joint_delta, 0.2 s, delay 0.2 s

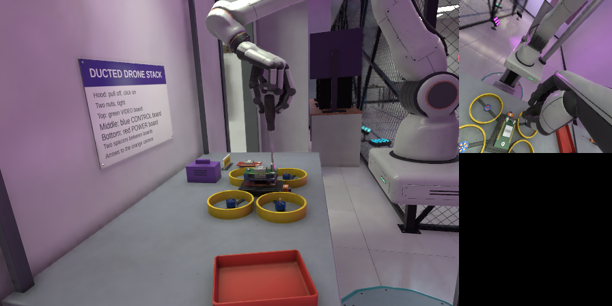R joints -6 20 84 -45 143 139, 492 68 1140, 1 2 -100, -99 15 0, 29, tips 22 38 177, 34 83 178, 9 93 178, -14 57 94, -30 55 84. Torso joints 562. Base. Camera 383 887 1215, 28 -93 -25, -96 -27 -8

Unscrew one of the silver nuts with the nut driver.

R384467548297454165496t500500500i500492500m500500500r500500499l500499499 B500500500
